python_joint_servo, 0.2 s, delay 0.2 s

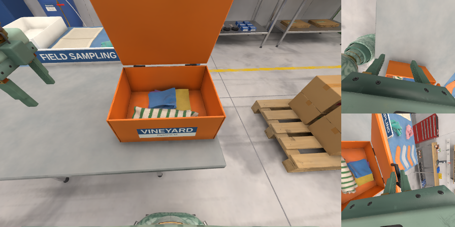R joints 133 14 -86 87 -130 93 -47, 572 21 438, 75 21 -63, 64 2 77, 13. L joints 130 68 -100 115 -116 125 -84, 416 328 241, 1 -1 -100, 100 3 1, 70. Torso joints 289. Base. Head 0 52. Camera 161 0 468, 62 0 -78, 0 -100 0
right.servo_j([2.321, 0.245, -1.500, 1.522, -2.264, 1.623, -0.819])
right.gripper.move(0.013)
left.servo_j([2.260, 1.187, -1.752, 2.015, -2.028, 2.177, -1.469])
left.gripper.move(0.070)
torso.move(0.289)
base.move(0.000, 0.000, 0.000)
head.move(0.000, 0.900)

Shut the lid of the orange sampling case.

right.servo_j([2.310, 0.289, -1.462, 1.685, -2.263, 1.706, -0.742])
left.servo_j([2.257, 1.187, -1.752, 2.016, -2.029, 2.174, -1.466])
torso.move(0.290)
